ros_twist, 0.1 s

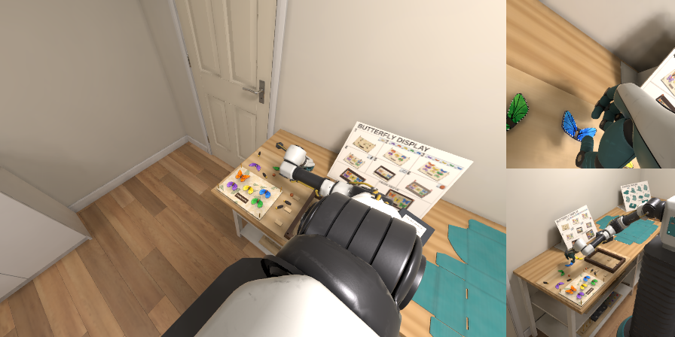R 281 -646 47, 0 0 -100, -10 -100 0, 15, tips 17 26 106, 17 68 107, 6 44 75, -10 40 66, -21 39 60. Base. Head -46 49. Camera 45 -62 739, 46 -47 -75, -72 -70 0

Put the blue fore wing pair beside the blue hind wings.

twist: {linear: {x: -0.004, y: 0.005, z: -0.071}, angular: {x: 0.00, y: 0.00, z: 0.00}}
gripper: {position: 0.015}
thumb: {thumb_x: 0.000, thumb_y: 0.000, thumb_z: 0.000}
index: {index_x: 0.000, index_y: 0.000, index_z: 0.000}
middle: {middle_x: 0.000, middle_y: 0.000, middle_z: 0.000}
ring: {ring_x: 0.000, ring_y: 0.000, ring_z: 0.000}
little: {little_x: 0.000, little_y: 0.000, little_z: 0.000}
cmd_vel: {linear: {x: 0.000, y: 0.000}, angular: {z: 0.00}}
head: {pan: 0.00, tilt: 0.00}
